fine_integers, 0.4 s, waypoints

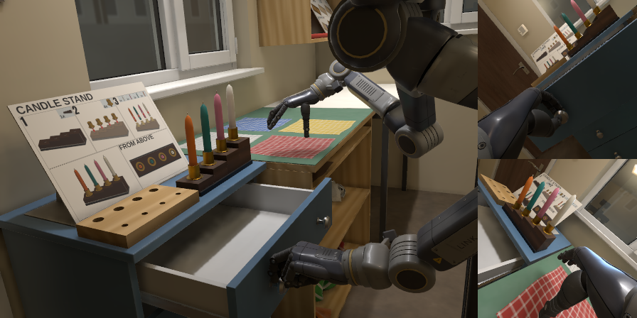R 437 -330 842, 27 14 -95, 84 45 31, 96, tips 15 -12 123, 21 106 124, 4 106 125, -13 107 122, -28 104 102. L 232 192 669, 58 0 -81, -81 -1 -58, 7, tips 15 -50 120, 24 -73 126, 6 -73 126, -10 -43 56, -22 -41 51. Base. Camera -28 791 1121, 48 -83 -29, -87 -48 -8
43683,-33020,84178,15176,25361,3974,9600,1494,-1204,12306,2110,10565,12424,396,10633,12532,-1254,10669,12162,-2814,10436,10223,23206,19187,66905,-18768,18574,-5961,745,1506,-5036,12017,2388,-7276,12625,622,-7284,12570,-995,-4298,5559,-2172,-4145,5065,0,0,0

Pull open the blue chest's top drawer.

43672,-33019,84184,15177,25362,3961,9600,1492,-1200,12307,2112,10562,12425,393,10631,12533,-1256,10666,12164,-2815,10434,10224,21538,19071,66578,-18777,18684,-5925,0,1903,-6800,11036,2224,-5397,12104,572,-5603,11972,-1006,-4320,5520,-2133,-4145,5072,-17,-3,2
